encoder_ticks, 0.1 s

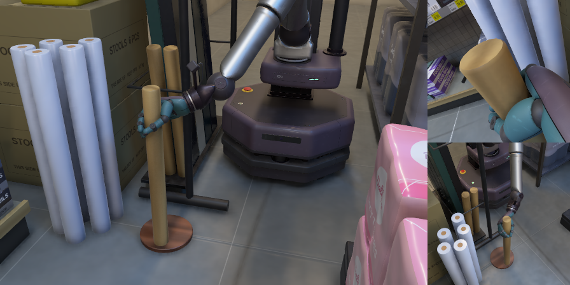R joints 1 56 -24 84 78 -30 36, 699 -322 419, 83 -29 -47, -33 -94 0, 0, tips 15 34 121, 20 49 123, 5 45 120, -13 59 120, -28 70 109. Torso joints 139. Camera 1540 86 873, -85 -22 -47, -25 97 0
2063,2690,1777,2999,2940,1706,2456,0,15,34,121,20,49,123,5,45,120,-13,59,120,-28,70,109,139

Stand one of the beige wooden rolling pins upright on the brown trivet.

2063,2695,1775,2996,2949,1711,2447,0,18,62,110,20,34,116,5,44,120,-12,55,119,-27,64,108,139
